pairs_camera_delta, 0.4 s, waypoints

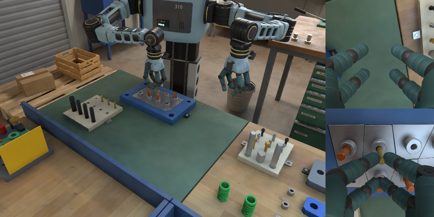R -37 -108 1204, -1 82 57, 79 36 -50, 2, tips 19 -7 131, 19 12 132, -19 5 130, -19 -6 130. L 259 -72 985, -1 82 58, 59 47 -66, 27, tips 18 21 131, 19 -22 131, -19 -21 131, -19 21 131. Base. Camera 1570, 1 -82 -57

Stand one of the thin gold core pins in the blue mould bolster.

R: position x=+0 y=+13 z=+9 rotation rx=+0.0 ry=+0.1 rz=-0.1 grip=-2 thumb thumb_x=+0 thumb_y=+9 thumb_z=-4 index index_x=+0 index_y=-15 index_z=-7 middle middle_x=+0 middle_y=-10 middle_z=-5 ring ring_x=+0 ring_y=+11 ring_z=-5 | L: position x=+0 y=+0 z=+0 rotation rx=-0.3 ry=-0.1 rz=+0.1 grip=+1 thumb thumb_x=+0 thumb_y=+0 thumb_z=+0 index index_x=+0 index_y=+0 index_z=+0 middle middle_x=+0 middle_y=+1 middle_z=+0 ring ring_x=+0 ring_y=+0 ring_z=+0 | base forward=+0 left=+0 turn_left=+0.0
